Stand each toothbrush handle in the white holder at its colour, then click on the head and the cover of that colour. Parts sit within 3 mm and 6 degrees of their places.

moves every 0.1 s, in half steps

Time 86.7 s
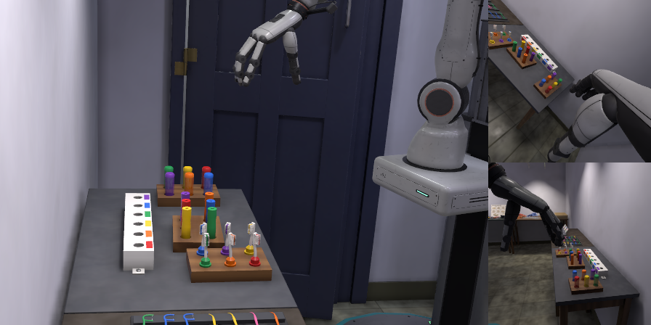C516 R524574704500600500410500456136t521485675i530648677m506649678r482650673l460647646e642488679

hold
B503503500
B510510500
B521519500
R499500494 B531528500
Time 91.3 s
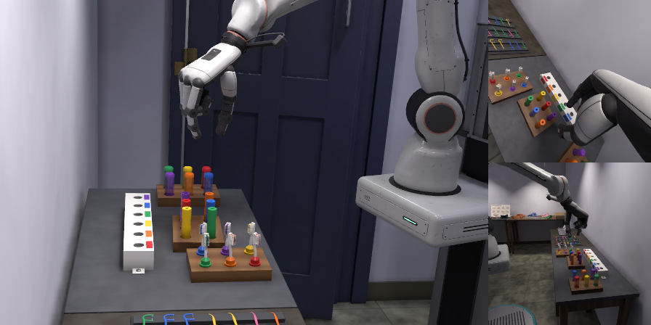C516 R485591611501600501422501437021t522536676i522595677m509562605r486557594l470555584e603489631

R482534450499492502500t500504500i500497500m500501500
R482536450499492502500t499492502i498510502m500500502l500500501
R484536451499492502500i499505501
R485536452497492500500
R485538452497492500500
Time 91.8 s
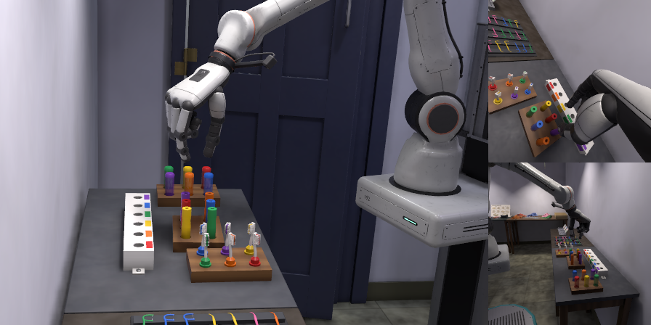C516 R480601597501600501427501431024t521535677i521598678m509562606r486557594l470555584e593491629

R485538452499494502500
R486536455498494503500
R489532457498494503500
R493528465499494502500
R494522474499494502500
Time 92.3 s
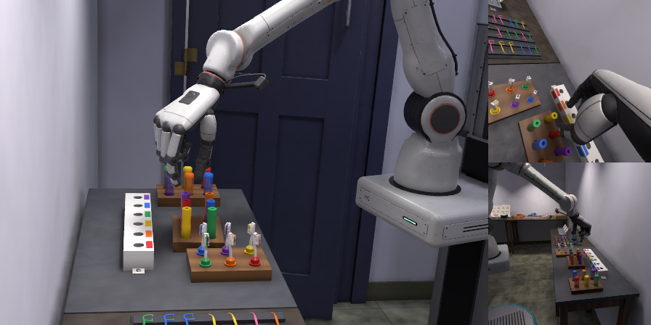C516 R477611585501600501432501427024t521534677i521598678m509562606r486557594l470555584e584494625

R496514482499494502500
R497510488499496502500
R500504493499498502500
R501500498
hold
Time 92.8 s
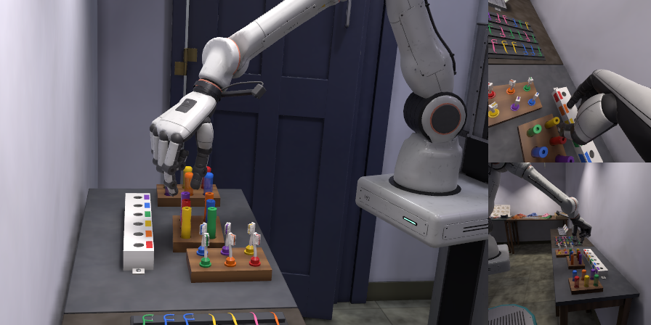C516 R476614582500600500434500425024t521534677i521598678m509562606r486557594l470555584e581496624

hold
hold
hold
R505496504
hold
hold
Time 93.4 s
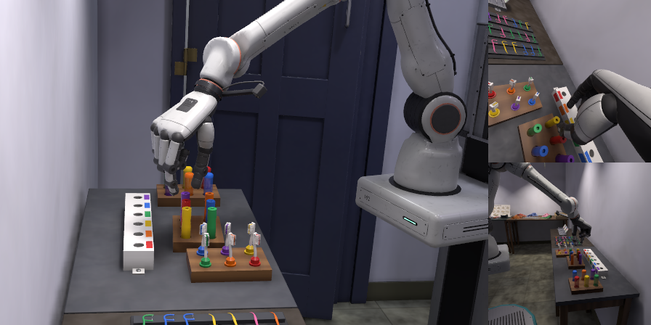C516 R476614582500600500434500425024t521534677i521598678m509562606r486557594l470555584e582496625

hold
R502508501
R504520501
R506538502
R506550502
R506552502
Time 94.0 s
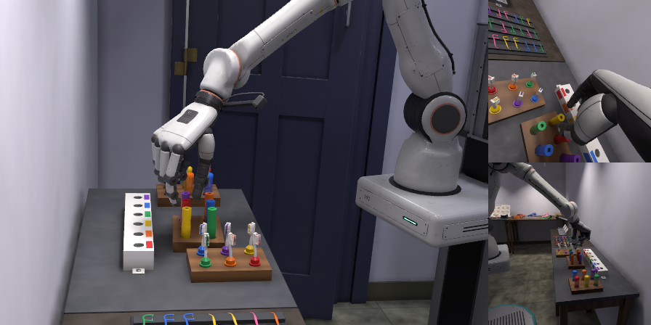C516 R477621583500600500434500425024t521534677i521598678m509562606r486557594l470555584e578497624

R504544501
R502530501
R502518501
hold
hold
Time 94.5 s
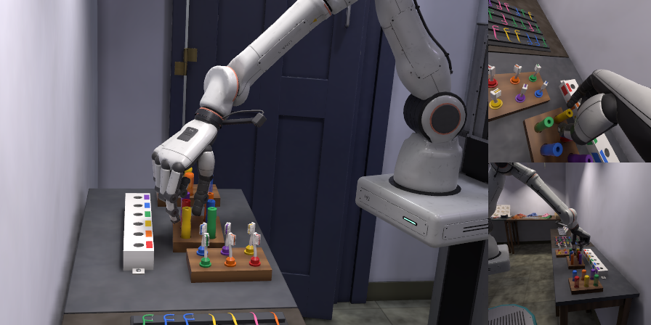C516 R477629583500600500434500425024t521534677i521598678m509562606r486557594l470555584e574499623

hold
hold
Rt500504500i500497500
Rt500506500i500495500
Rt500506500i500494500
Rt500505500i500494500
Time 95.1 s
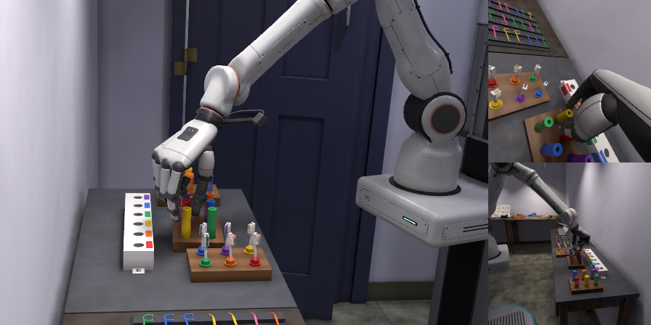C516 R477629583500600500434500425016t521540677i522594678m509562606r486557594l470555584e574499624

Rt500504500i500494500
Rt500504500i500494500
Rt500504500i500494500
Rt500504500i500494500
Rt500505500i501494500
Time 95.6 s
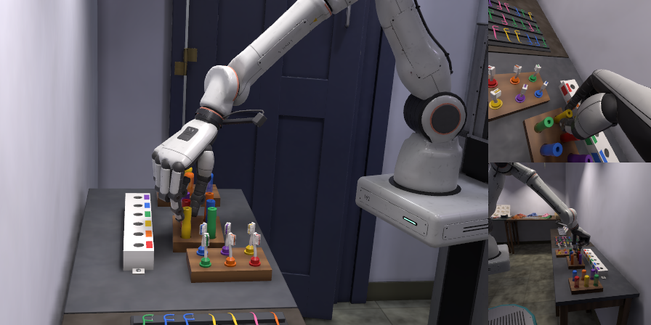C516 R477629583500600500434500425006t521546677i522585679m509562606r486557594l470555584e574499624

Rt500505500i501493500
R502500501t500505498i501494498m500500499r500500499
Rt501510497i502489496m500500496r500501496l501501497
Rt502515495i503485494m500499495r500500496l501501496
Ri502486495m500500495r500500496
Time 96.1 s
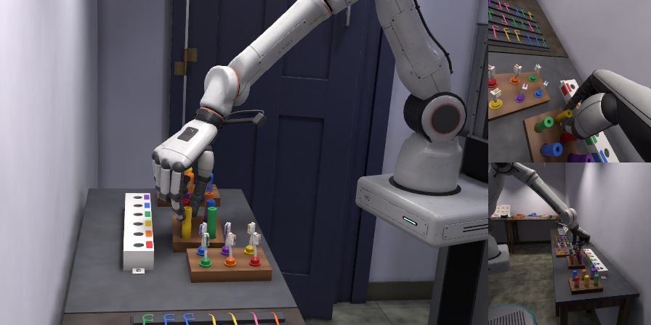C516 R477629583500600500434500425004t521547677i523582678m509561601r486557590l470556581e574499623

Rt502516495i502485495m500500495r500500496l501501496
Rm500500495r500501496
Rm500500496r500501496l501501497
Rt502515496m500500496r500501496l500501497
Rm500500496r500501496l500501497
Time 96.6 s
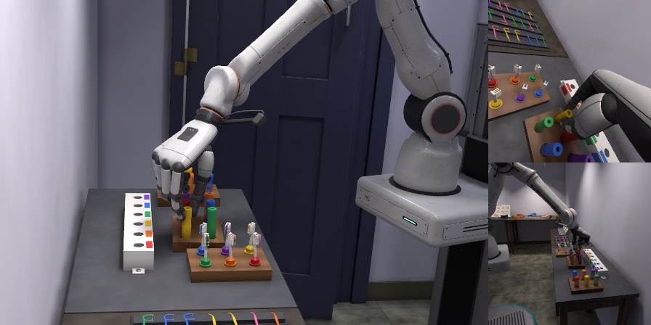C516 R477629583500600500434500425004t521547676i523583678m509562595r486558584l470558576e574499623

hold
Rt502516496m500501496r500501497l500501497
hold
Rm500501497r499502498
hold
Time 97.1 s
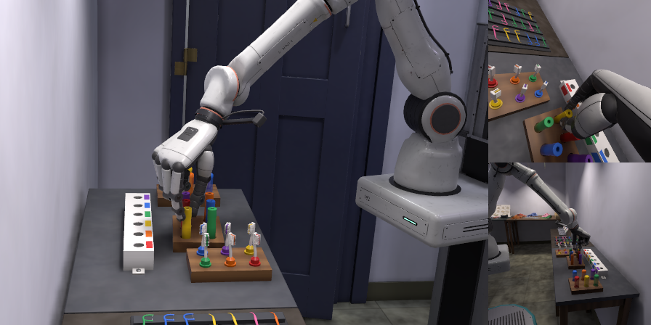C516 R477629583500600500434500425004t521547677i523583678m509563590r486560580l469559573e574499623

R500494500
R502474501m500501499r500502499
R500448500
R490422503
R474412506
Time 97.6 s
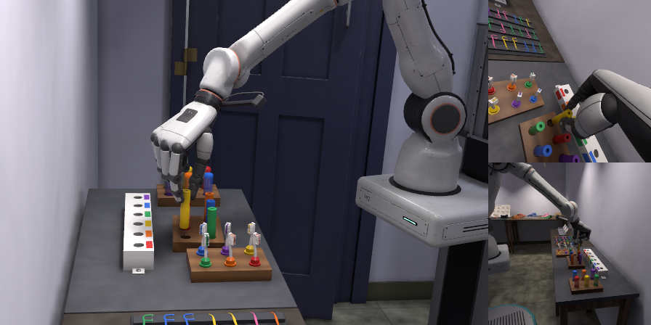C516 R475617583499600500434500425005t521547677i523583678m509564589r486561580l469559572e579497624

R442446512
R413490518
R404522519
R414526516
R442524512
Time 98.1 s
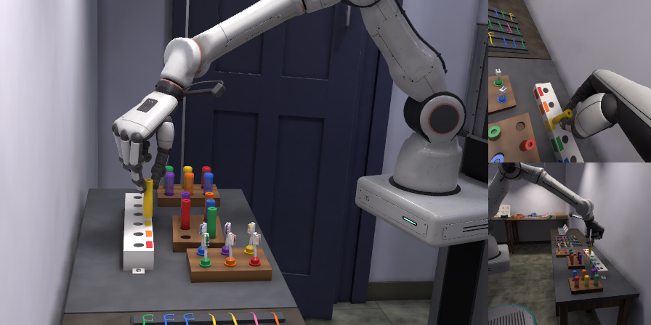C516 R454617587501600500434501424005t521547677i523583678m509564589r486561580l469559572e565505625

R468518506
R488510503
hold
hold
hold
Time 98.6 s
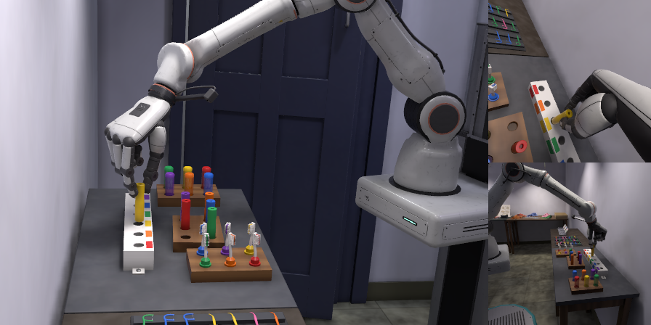C516 R451619587500600500434500425005t521547677i523583678m509564589r486561580l469559572e561508625

R498502499
R495506496
R498512496
R501514498
Rt503515495
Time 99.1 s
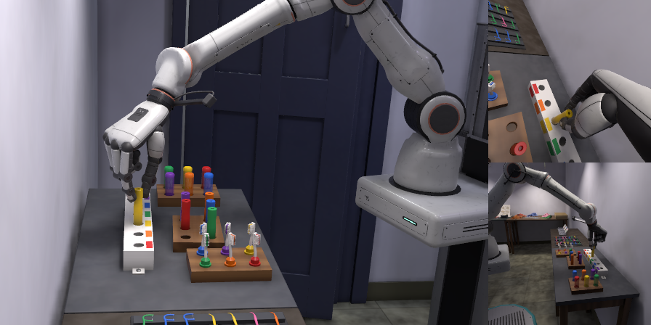C516 R450622587500600500434500425005t521547677i523583678m509564589r486561580l469559572e560510625

R502502501
hold
hold
R503520500t502512497i501489497
R503540500t501504499i501496499
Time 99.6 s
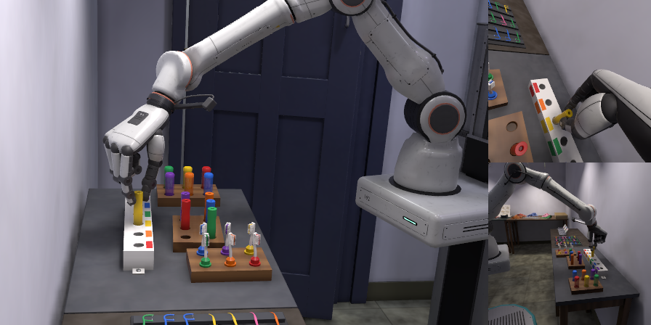C516 R450625587500600500434500425005t522547676i522583679m509564589r486561580l469559572e559510624

R502540501t500499500i500501500
R502524501t500499500
Rt500498500i500501500
R503498500t500498500i500502500
R502482501t500494500i499507500m500499502r500499502l500499502
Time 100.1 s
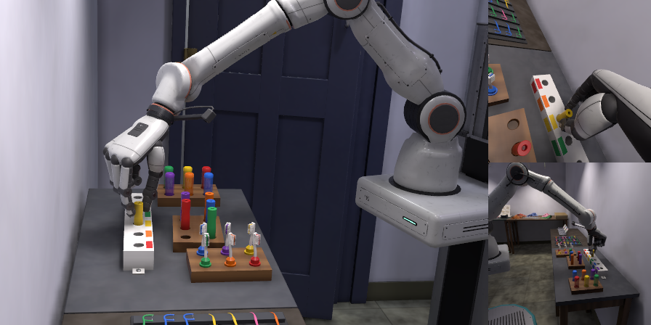C516 R450630587500600500434500425009t522544677i523585679m509564589r486561580l469559572e557512624

R504468501t500490500i499512499m500500503r500500505l500499504
R520450507t500490500i499512499m500498510r500497508l500498504
R542442513t500494500m500499506r500499504l501498508
R568458522t500498500m499499510r500496506
R586484528m499500508r500498507l500501504
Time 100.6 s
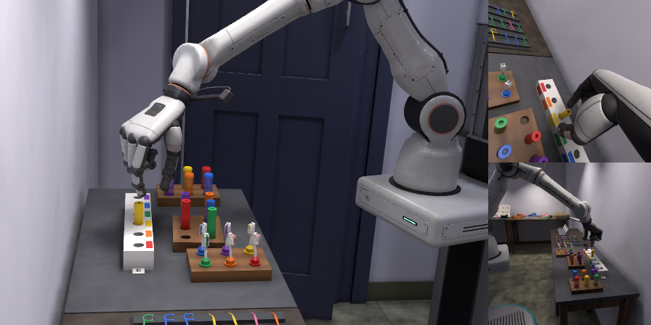C516 R461618590499600500434499425025t521534677i522599678m509562600r486557589l469556582e567504626

R587502526l501500502
R577508524r500500503l501500502
R554512517m500500502l501498502
R535514510m500500501l500499501
R516508505l500499501
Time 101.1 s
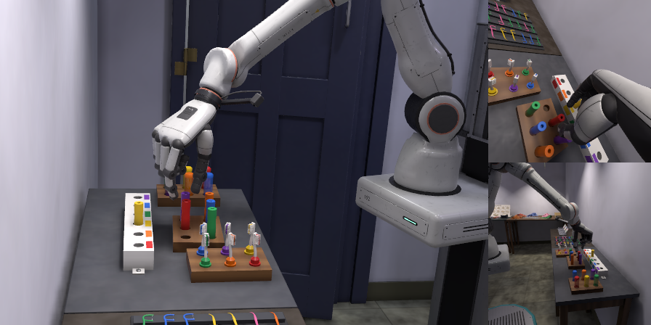C516 R475621595499600500434499425025t521534677i522600678m509562605r486557593l469555584e578497628

R506502502501498498500
hold
hold
R500510500t500503500i500499500
R500520500t500505500i500496500
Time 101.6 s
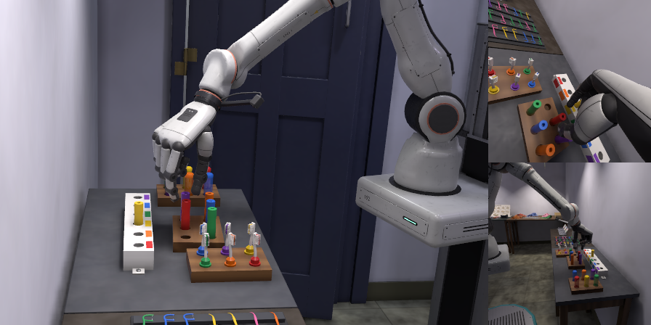C516 R475623595500600500435500424024t521535677i522599678m509562605r486557593l469555585e577497628

R502530501
R502530501t500504500
R502526501t500504500i499496500
R502516501t500504500
R502506501t500504500i500496500
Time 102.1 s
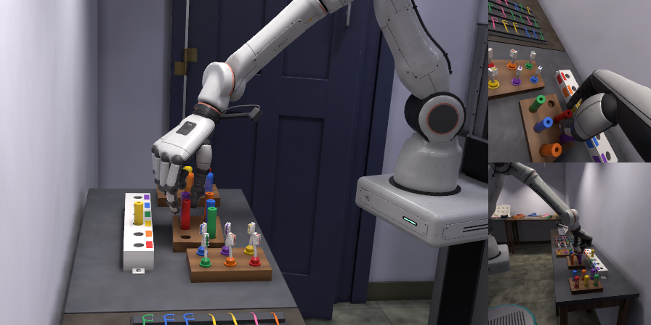C516 R475629595500600500435500424014t522542677i521594678m509562605r486557593l469555585e573500628

Rt500504500i500495500
Rt500504500
Rt500504500i500495500
Rt499504500i500495500
Rt499504500i500495500
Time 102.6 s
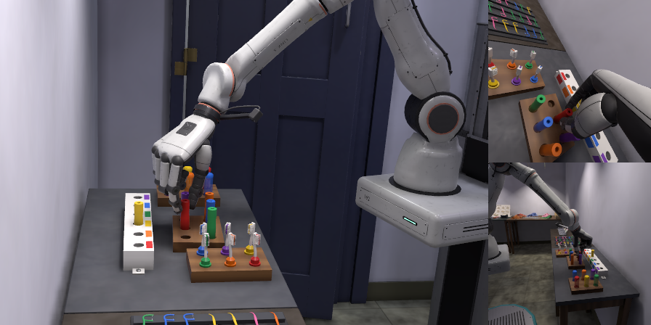C516 R475629595500600500435500424005t521548677i522588678m509562605r486557593l469555585e573500628

Rt500504500i501495500
R502494501t500502499i500497499
R502472501t501507497i501492497m500500497r500501498l501501498
R500446497t502513496i502487496m500499495r500500496l501501496
R493420482t502515496i502487496m500500495r500500496
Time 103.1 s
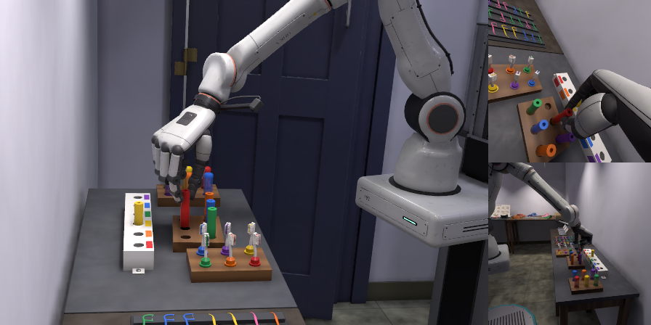C516 R475622594500600500435500424003t521549676i523585678m509562602r486557591l470556582e576498628

R483412463m500500495r500500496l501501496
R467436436i502487496m500500496r500500496l501501497
R454472414m500500496r500500496l501501497
R448506405m500500496r500501496l500501497
R446520404m500500496r500501496l500501497
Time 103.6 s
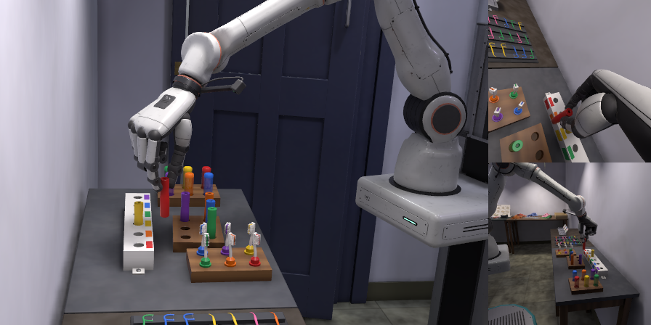C516 R464612574501600501435501424003t521550676i523585678m509562595r486557585l470558576e574500622

R452528410m500500496r499501496l500501497
R457528419m500500496r499501497l500501497
R471524442
R483520465m500501497r500502498l500501498
R492510487
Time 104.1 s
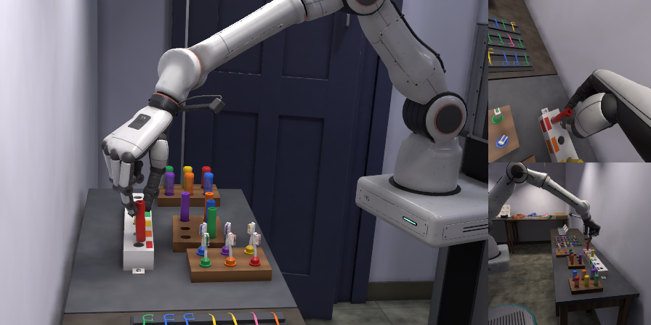C516 R455619558501600501435501424003t521550676i523585678m509563590r486559580l469559573e562509614

hold
Rm500501499r499502499
hold
R502500501497500500500
R502500504496500502500
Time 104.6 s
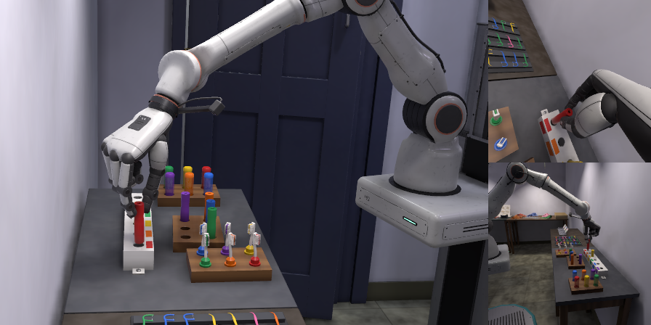C516 R455619558500600499435499424004t521550676i523585678m509564589r485561579l469560572e562509614

R502502507494500505500
R502508504
R503514502
R502512501
hold
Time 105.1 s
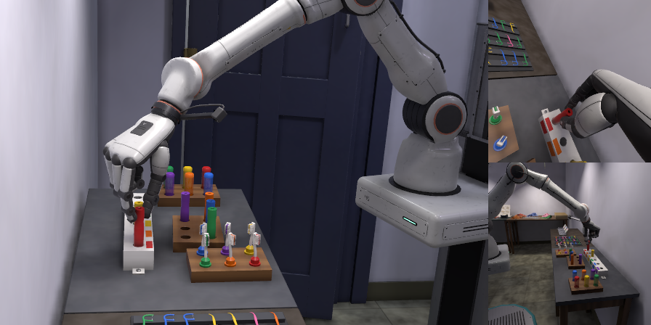C516 R455622558498600497435496424004t521550676i523585678m509564589r485561579l469560572e562509614

hold
hold
R502520501t502511497i501490497
R502540501t500504499i500497499
R502542501t500499500i500501500
R500524500t500499500i500501500
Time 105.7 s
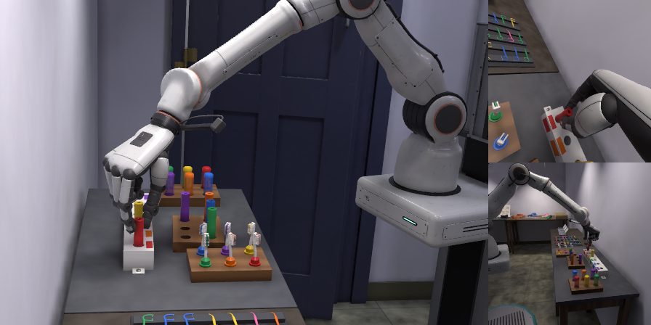C516 R455628558498600497435497424005t521549677i522586678m509564589r485561579l469560572e559511614

R502508501t500498500i500501500
R502500501t500498500i500502500
R502480501t500493500i499506500m500499502r500499502l500499502
R505462504t500488500i499511500m500500503l500500504
R523446517t500489500m500498510r500497508l500498504
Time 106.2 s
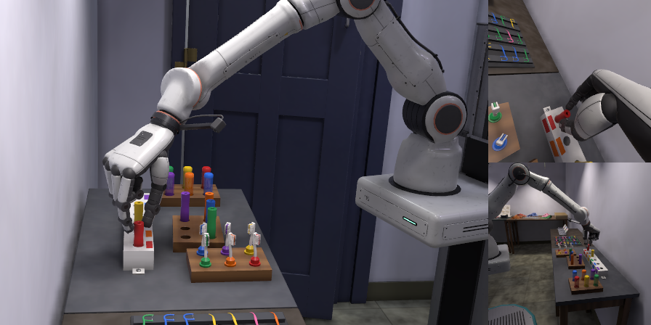C516 R455626559497600497435496424016t521541677i522593678m509563591r486560581l468559574e561510614

R546442531501500498500m500499506r500498506l501497508
R569460548m500499510r500499504l501498505
R584486559502500497500m500500508r500500503l500500504
R590502566r500500503l501500502
R590506566502500497500l501500502
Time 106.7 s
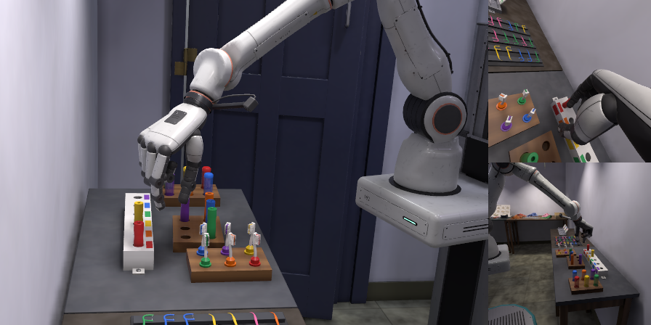C516 R473618572498600498434497425024t521534677i522599678m509562604r486558589l469557582e577498621

R587508561r500500503l501500502
R576510553m499500501r500500503l501499502
R556512538504498495500r500500503
R537512524r500499502
R516508512
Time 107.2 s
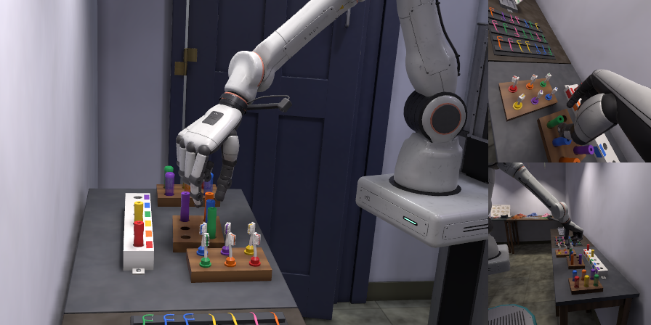C516 R490620584499600499435498424025t521534677i522599678m509562605r486557593l470556584e589493626

R506504505
hold
R502500501501500498500
hold
hold
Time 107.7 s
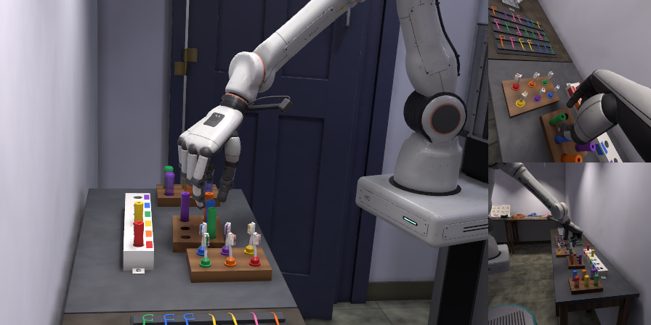C516 R491621584500600500435500424025t521534677i522599678m508562605r486557594l470556584e589493626

R503508500t500503500i499496500
R503520500t500505500i499494500
R500530500i500494500
R500530500t500504500i500493500
R502524501t500504500i500493500
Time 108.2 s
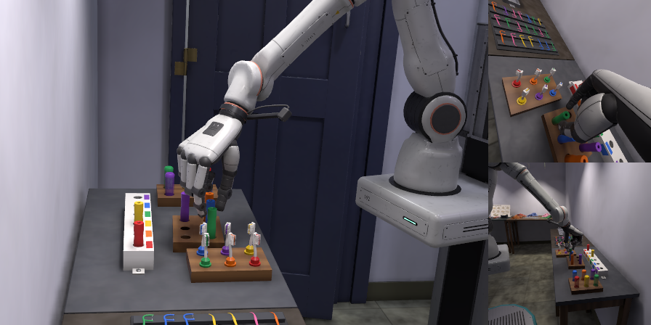C516 R490627584500600500435500424017t521539677i522593679m509562605r486557594l470556584e585494625

R502516501t500504500i500493500
R502506501t500504500i501493499
Rt500504500i502493500
Rt500504500i501494500
Rt500501500i500498500
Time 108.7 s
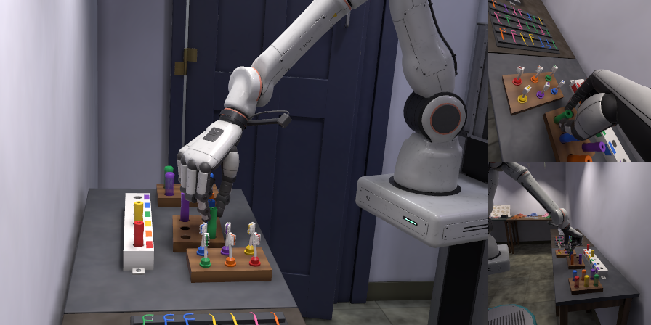C516 R491629584500600500435500424007t522544677i523583679m508562605r486557594l470556584e583495625

R502500501t500505499i500495498m500500499r500500499
Rt501511497i501490496m501500496r500500496l500500496
Rt501515496i502486495m501500495l501500496
R502496501t501515495m500500495r500500496l501501496
R502478501t501516495i502486495m500500495r500500496l501501496
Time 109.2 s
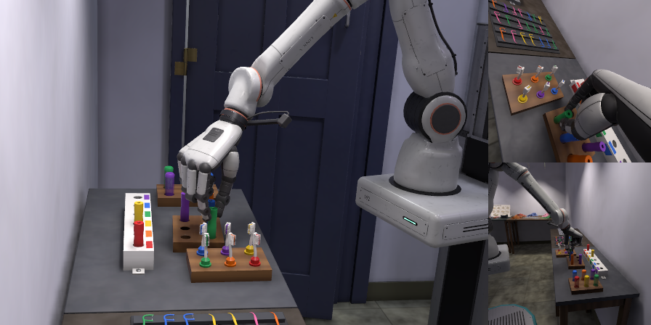C516 R491629584500600500435500424005t521546676i523582678m509562601r486557589l470556580e583495625

R499454502t502515496m500500496r500501496
R489428505m500500496r500501496l501501497
R476416512m500500496r500501496l500501497
R449430522
R425456532m500500496r500501496l500501497
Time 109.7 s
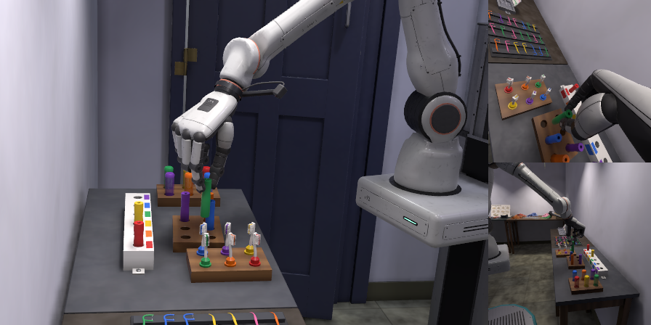C516 R485612586499600500435499424005t521546676i523581678m509563594r486558583l470558575e589492626

R411486537m500500496l500501497
R408506537
R408518537m500501497r499502499l500501499
R411522537
R421524534
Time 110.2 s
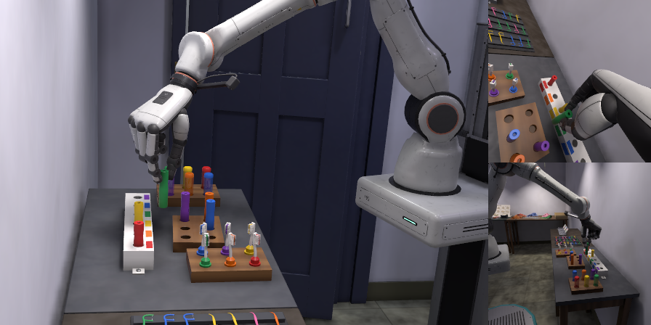C516 R460614596501600500435501424005t521546676i523582678m509564590r486560580l469559572e569502628

R433522528r500502499
R451518519
R472514512
R489508505
hold
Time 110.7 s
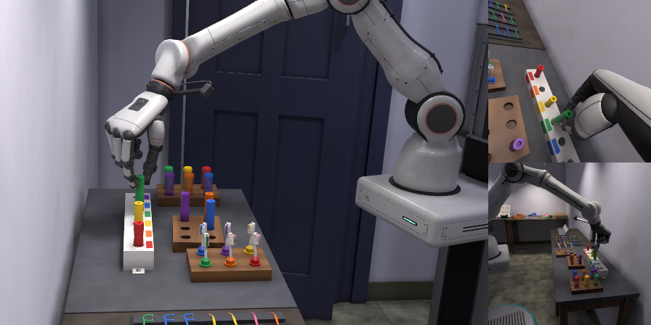C516 R448619601501600500435500424005t521546676i523582678m509564589r486561580l469559572e559510630

hold
hold
hold
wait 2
R501496498
hold
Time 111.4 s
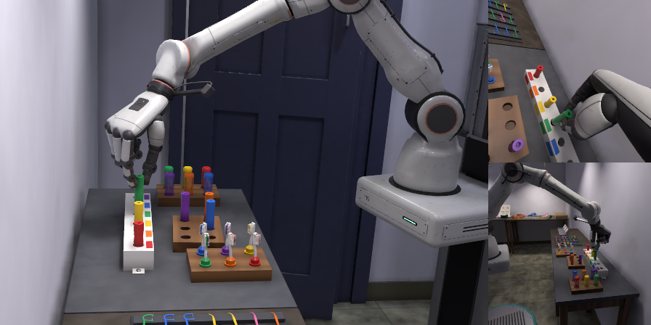C516 R448618601500600500435500424005t521546676i523582678m509564589r486561580l469559572e559510630

hold
hold
R500502500
R500506500
R500512500
R502514501
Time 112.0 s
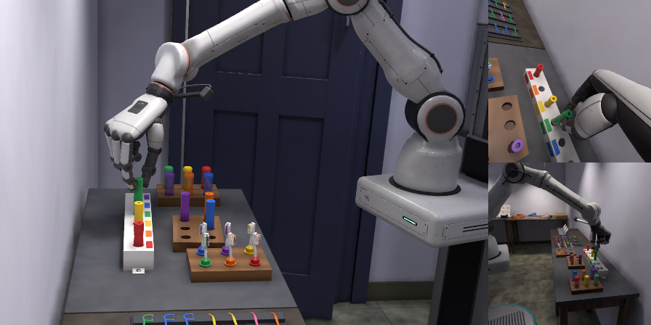C516 R448621600500600500435500424005t521546676i523582678m509564589r486561580l469559572e559510630

R503510500
hold
hold
R502496501
hold
hold
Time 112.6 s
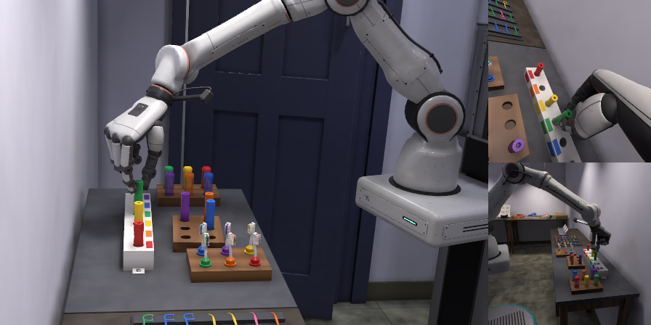C516 R448622600500600500435500424005t521546676i523582678m509564589r486561580l469559572e558511630

R502520501t501508498i501493498
R502540501t499500500i500499500
R503542500t500499500i500501500
R503526500t500498500i500501500
Rt501498500i500502500
